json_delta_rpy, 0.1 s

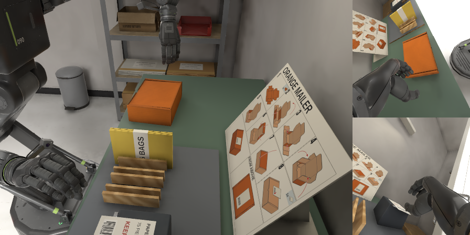R 471 -538 957, 87 -31 -39, 37 -13 92, 29, tips 15 27 124, 21 70 125, 4 72 125, -13 71 122, -27 73 109. L 553 134 986, -10 24 -96, -25 93 26, 50, tips 15 -14 124, 21 -79 126, 4 -80 125, -13 -80 121, -27 -82 109. Base. Camera 703 -861 1370, -8 82 -56, 99 10 1

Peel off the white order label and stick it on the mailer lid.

{"right": {"position": {"x": 2.7, "y": -9.5, "z": -11.8}, "grip": 0.27, "thumb": {"thumb_x": 0.1, "thumb_y": 1.0, "thumb_z": -0.2}, "index": {"index_x": -0.1, "index_y": -1.9, "index_z": 0.3}}}
